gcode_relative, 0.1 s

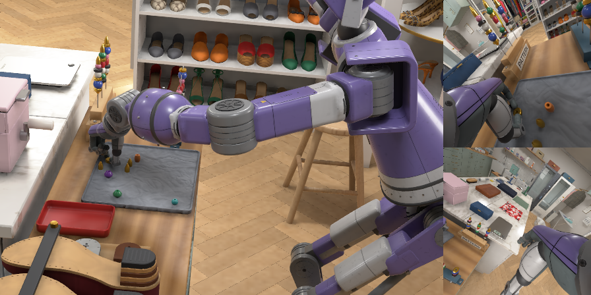R 517 -324 420, 0 0 -100, 100 0 0, 96, tips 15 -12 123, 21 106 124, 4 106 125, -13 107 122. L 649 79 5, 1 -2 -100, -64 76 -2, 6, tips 17 -31 107, 18 -61 108, 7 -44 74, -10 -40 66. Base. Camera 343 1640 879, 2 -89 -46, -99 -7 9

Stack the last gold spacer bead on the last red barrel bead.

T2 G91 G1 X0.0 Y0.0 Z0.0 A0.0 B0.0 C0.0 S5.4
T2 M100 (middle) 0.0 0.1 -1.1
